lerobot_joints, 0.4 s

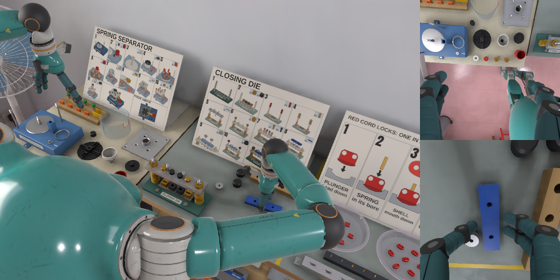R joints 70 64 -70 94 -98 76 -141, 483 -287 827, 1 0 -100, 99 10 1, 39, tips 0 -28 146, 12 27 147, -12 28 147. L joints 96 101 -56 126 -60 101 -38, 309 320 1128, 0 0 -100, 0 -100 0, 126, tips 0 75 145, 12 -74 147, -12 -74 147. Torso joints 475. Base. Camera -233 -458 1794, 63 33 -70, 49 -87 3
{"right_j1.pos": 69.6, "right_j2.pos": 64.5, "right_j3.pos": -69.7, "right_j4.pos": 93.9, "right_j5.pos": -98.3, "right_j6.pos": 76.3, "right_j7.pos": -141.2, "right_grip.pos": 31, "right_thumb_x.pos": 0.0, "right_thumb_y.pos": -28.2, "right_thumb_z.pos": 145.5, "right_index_x.pos": 11.5, "right_index_y.pos": 27.4, "right_index_z.pos": 146.8, "right_middle_x.pos": -11.5, "right_middle_y.pos": 27.8, "right_middle_z.pos": 147.1, "left_j1.pos": 95.6, "left_j2.pos": 101.4, "left_j3.pos": -56.1, "left_j4.pos": 126.3, "left_j5.pos": -60.5, "left_j6.pos": 100.5, "left_j7.pos": -37.8, "left_grip.pos": 100, "left_thumb_x.pos": 0.0, "left_thumb_y.pos": 75.1, "left_thumb_z.pos": 145.4, "left_index_x.pos": 11.5, "left_index_y.pos": -74.0, "left_index_z.pos": 146.6, "left_middle_x.pos": -11.5, "left_middle_y.pos": -74.0, "left_middle_z.pos": 146.6, "t1.pos": 475.4, "forward.pos": 0.0, "left.pos": 0.0, "turn_left.pos": 0.0}

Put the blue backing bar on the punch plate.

{"right_j1.pos": 68.6, "right_j2.pos": 63.6, "right_j3.pos": -70.2, "right_j4.pos": 93.0, "right_j5.pos": -99.2, "right_j6.pos": 75.1, "right_j7.pos": -141.4, "right_grip.pos": 29, "right_thumb_x.pos": 0.0, "right_thumb_y.pos": -26.3, "right_thumb_z.pos": 145.5, "right_index_x.pos": 11.5, "right_index_y.pos": 25.5, "right_index_z.pos": 146.7, "right_middle_x.pos": -11.5, "right_middle_y.pos": 25.1, "right_middle_z.pos": 146.9, "left_j1.pos": 95.6, "left_j2.pos": 101.4, "left_j3.pos": -56.1, "left_j4.pos": 126.2, "left_j5.pos": -60.5, "left_j6.pos": 100.6, "left_j7.pos": -37.8, "left_grip.pos": 100, "left_thumb_x.pos": 0.0, "left_thumb_y.pos": 75.1, "left_thumb_z.pos": 145.4, "left_index_x.pos": 11.5, "left_index_y.pos": -74.0, "left_index_z.pos": 146.6, "left_middle_x.pos": -11.5, "left_middle_y.pos": -74.0, "left_middle_z.pos": 146.6, "t1.pos": 475.3, "forward.pos": -0.1, "left.pos": -0.2, "turn_left.pos": 0.0}
